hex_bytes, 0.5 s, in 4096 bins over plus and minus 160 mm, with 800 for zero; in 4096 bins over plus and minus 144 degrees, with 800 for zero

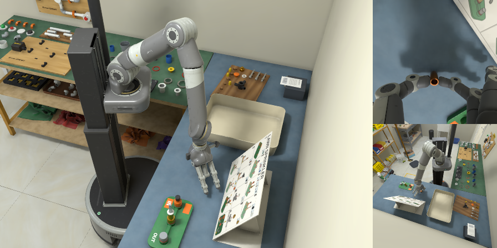R 56 1386 1065, 1 100 -3, 45 -3 -89, 15, tips 0 -21 157, 30 118 162, 0 17 159, -30 119 162. Base. Camera 1413, 0 71 70, 100 0 0

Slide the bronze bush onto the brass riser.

7FE8086B5800800800FFF80080080080076A8638007F27FD800765867800800800
